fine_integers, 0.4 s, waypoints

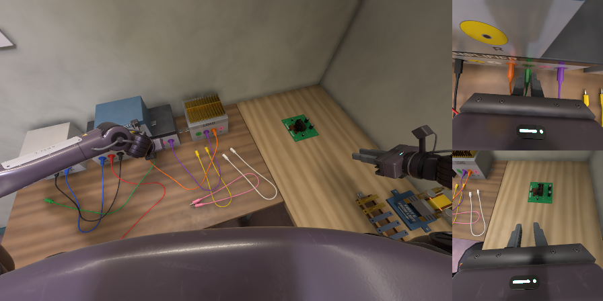R 385 -455 987, 65 30 -70, 43 -90 0, 24. L 538 279 839, 48 12 -87, 26 -97 0, 12. Base. Camera 120 -5 1476, 53 -3 -85, -6 -100 0
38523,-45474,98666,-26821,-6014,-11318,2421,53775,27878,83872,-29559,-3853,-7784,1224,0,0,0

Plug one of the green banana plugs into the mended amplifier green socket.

38576,-45398,98672,-26833,-6021,-11307,2421,55555,28409,84237,-29319,-3956,-8235,22,4,24,0
